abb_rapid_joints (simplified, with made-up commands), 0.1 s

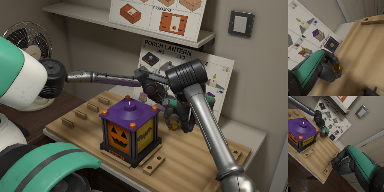R joints 98 83 -60 131 -92 83 -142, 412 -252 1116, 0 1 -100, 98 20 0, 0, tips 15 40 123, 24 48 125, 6 48 124, -10 42 61, -21 40 54. L joints 97 -1 -111 42 96 -40 16, 682 -64 881, 0 0 -100, -86 51 0, 23, tips 15 -28 124, 24 -65 125, 6 -66 125, -10 -41 62, -21 -40 56. Torso joints 241. Base. Camera -119 -508 1556, 69 51 -52, 59 -81 0
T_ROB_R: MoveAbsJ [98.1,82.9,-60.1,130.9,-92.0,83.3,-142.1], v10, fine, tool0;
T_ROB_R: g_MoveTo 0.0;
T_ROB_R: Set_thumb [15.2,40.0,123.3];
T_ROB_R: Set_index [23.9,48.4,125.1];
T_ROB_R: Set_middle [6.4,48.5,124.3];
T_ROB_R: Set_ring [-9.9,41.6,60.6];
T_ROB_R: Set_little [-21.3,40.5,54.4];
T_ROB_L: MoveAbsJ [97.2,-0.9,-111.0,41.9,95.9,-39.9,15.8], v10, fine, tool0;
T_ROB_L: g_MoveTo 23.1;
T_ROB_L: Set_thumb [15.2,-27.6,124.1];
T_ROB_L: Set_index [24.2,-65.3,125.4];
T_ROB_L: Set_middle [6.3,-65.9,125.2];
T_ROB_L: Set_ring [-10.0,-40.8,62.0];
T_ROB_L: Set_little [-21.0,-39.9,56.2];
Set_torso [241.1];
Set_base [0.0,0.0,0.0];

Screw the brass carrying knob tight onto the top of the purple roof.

T_ROB_R: MoveAbsJ [98.1,82.9,-60.1,130.9,-91.9,83.3,-142.1], v10, fine, tool0;
T_ROB_R: Set_thumb [15.1,42.8,122.4];
T_ROB_R: Set_index [24.3,50.1,124.9];
T_ROB_R: Set_middle [6.1,48.5,124.7];
T_ROB_R: Set_ring [-9.9,41.9,59.9];
T_ROB_R: Set_little [-21.0,40.4,53.9];
T_ROB_L: MoveAbsJ [98.5,0.0,-110.6,43.5,95.7,-40.8,16.5], v80, fine, tool0;
T_ROB_L: g_MoveTo 8.5;
T_ROB_L: Set_thumb [17.0,-42.8,120.3];
T_ROB_L: Set_index [22.8,-57.0,123.3];
T_ROB_L: Set_middle [6.2,-58.2,122.1];
T_ROB_L: Set_ring [-10.0,-40.8,59.0];
T_ROB_L: Set_little [-21.0,-39.9,54.2];
Set_base [0.0,0.1,0.0];
